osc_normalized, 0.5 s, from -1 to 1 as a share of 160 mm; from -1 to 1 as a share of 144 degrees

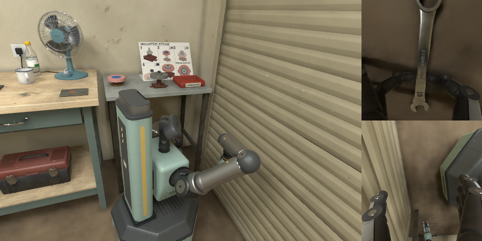R 383 -176 426, -1 0 -100, -99 16 1, 126, tips 0 -75 145, 23 74 147, 0 74 147, -23 74 147. L 491 556 0, -1 -1 -100, -2 100 -1, 16, tips 0 17 129, 23 -103 129, 0 -17 130, -23 -103 129. Base. Camera -388 -849 1326, 47 75 -46, 86 -51 6

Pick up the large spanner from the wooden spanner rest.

[0.000, 0.000, 0.000, 0.000, 0.000, 0.000, -1.00, 0.000, 0.000, 0.000, 0.000, 0.000, 0.000, 0.000, 0.000, 0.000, 0.000, 0.000, 0.000, -0.003, -0.002, -0.005, 0.000, 0.000, 0.000, 1.00, 0.000, -0.010, -0.014, 0.000, 0.049, 0.046, 0.000, 0.051, -0.027, 0.000, 0.049, 0.042, 0.000, 0.000, 0.000]
